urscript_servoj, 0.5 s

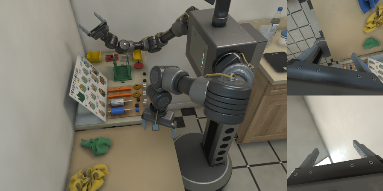R joints 33 33 -23 88 29 27 -60, 665 -373 496, 52 16 84, 85 -6 -52, 110. L joints 136 49 -130 132 -69 19 -136, 400 340 313, 0 0 -100, 84 -54 1, 110. Torso joints 849. Base. Camera 508 874 1059, -7 -71 -70, -99 16 -6
servoj([0.5779, 0.5743, -0.4057, 1.5413, 0.5102, 0.4781, -1.0540]) # right
rq_move(0) # right
servoj([2.3700, 0.8629, -2.2629, 2.3089, -1.2078, 0.3293, -2.3792]) # left
rq_move(0) # left
set_torso([0.849])
set_base([0.000, 0.000, 0.0000])

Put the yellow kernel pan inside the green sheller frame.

servoj([0.5063, 0.8924, -0.4345, 1.6607, -0.2093, 0.4348, -0.7748]) # right
servoj([2.3687, 0.8630, -2.2634, 2.3089, -1.2077, 0.3275, -2.3795]) # left
set_base([0.000, 0.000, -0.0001])
